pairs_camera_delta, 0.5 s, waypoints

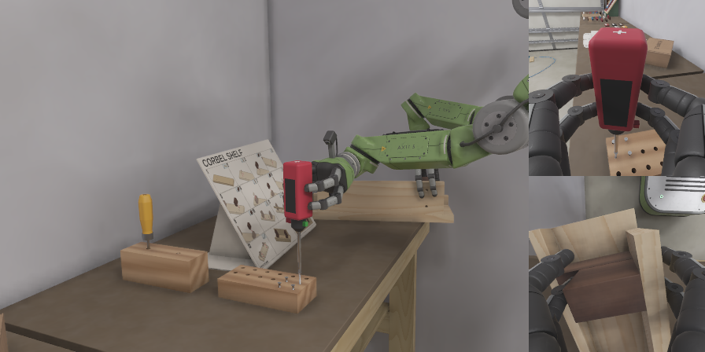R 510 40 1531, 19 98 10, -41 18 -89, 87, tips 18 -54 148, 18 50 148, -18 52 148, -18 -53 148. L 67 37 944, -63 34 -69, -76 -8 65, 34, tips 18 26 142, 18 -24 143, -18 -25 142, -18 26 143. Base. Camera 420, -4 -98 -17

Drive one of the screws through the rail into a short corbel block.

R: position x=+1 y=+0 z=+0 rotation rx=+0.0 ry=+0.0 rz=+0.1 grip=+14 thumb thumb_x=+0 thumb_y=-5 thumb_z=-1 index index_x=+0 index_y=+9 index_z=-1 middle middle_x=+0 middle_y=+7 middle_z=-1 ring ring_x=+0 ring_y=-6 ring_z=-2 | L: position x=+3 y=-36 z=-2 rotation rx=+0.7 ry=+0.0 rz=-0.2 grip=-15 thumb thumb_x=+0 thumb_y=-50 thumb_z=-28 index index_x=+0 index_y=+60 index_z=-60 middle middle_x=-1 middle_y=+61 middle_z=-48 ring ring_x=+0 ring_y=-63 ring_z=-59 | base forward=+0 left=+0 turn_left=+0.0
